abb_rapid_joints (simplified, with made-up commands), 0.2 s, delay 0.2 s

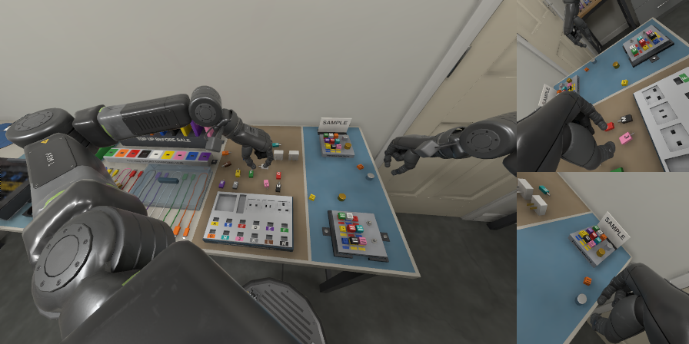R joints 94 28 -88 80 84 -54 6, 601 -42 89, -1 0 -100, 68 73 -1, 7, tips 16 29 123, 16 59 124, 6 44 71, -10 40 63, -21 39 57. L joints 112 88 -103 129 97 -55 -9, 372 276 113, 0 0 -100, -66 75 0, 10, tips 15 -29 124, 15 -65 125, 7 -43 74, -10 -40 66, -21 -40 59. Torso joints 222. Base. Head 37 46. Camera 111 51 503, 47 42 -77, 60 -80 -7
T_ROB_R: MoveAbsJ [93.7,27.6,-87.9,80.0,84.1,-53.9,6.3], v10, fine, tool0;
T_ROB_R: g_MoveTo 6.8;
T_ROB_R: Set_thumb [15.5,29.5,123.3];
T_ROB_R: Set_index [15.9,58.9,124.2];
T_ROB_R: Set_middle [6.1,43.6,70.9];
T_ROB_R: Set_ring [-9.9,39.6,62.9];
T_ROB_R: Set_little [-21.0,39.3,56.7];
T_ROB_L: MoveAbsJ [111.6,87.8,-103.1,129.4,97.2,-54.5,-8.8], v10, fine, tool0;
T_ROB_L: g_MoveTo 9.7;
T_ROB_L: Set_thumb [15.0,-29.3,124.0];
T_ROB_L: Set_index [15.2,-64.5,125.0];
T_ROB_L: Set_middle [6.7,-43.4,73.7];
T_ROB_L: Set_ring [-10.1,-40.2,66.3];
T_ROB_L: Set_little [-21.5,-39.7,59.2];
Set_torso [222.0];
Set_base [0.0,0.0,0.0];
Set_head [37.3,45.8];

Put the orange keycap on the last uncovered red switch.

T_ROB_R: MoveAbsJ [91.2,11.7,-85.8,56.7,92.9,-53.8,-15.1], v500, fine, tool0;
T_ROB_R: g_MoveTo 10.5;
T_ROB_R: Set_thumb [14.6,28.7,124.3];
T_ROB_R: Set_index [14.9,63.9,125.2];
T_ROB_R: Set_middle [6.2,42.7,74.0];
T_ROB_R: Set_ring [-9.8,39.7,63.9];
T_ROB_R: Set_little [-21.0,39.3,59.7];
T_ROB_L: MoveAbsJ [117.3,103.2,-102.8,130.3,80.6,-63.5,17.7], v400, fine, tool0;
T_ROB_L: Set_thumb [14.8,-29.2,124.0];
T_ROB_L: Set_index [15.1,-64.3,124.9];
T_ROB_L: Set_middle [6.6,-43.6,73.4];
T_ROB_L: Set_ring [-10.2,-40.2,65.7];
T_ROB_L: Set_little [-21.6,-38.9,59.8];
Set_torso [219.2];
Set_base [0.0,0.1,0.0];
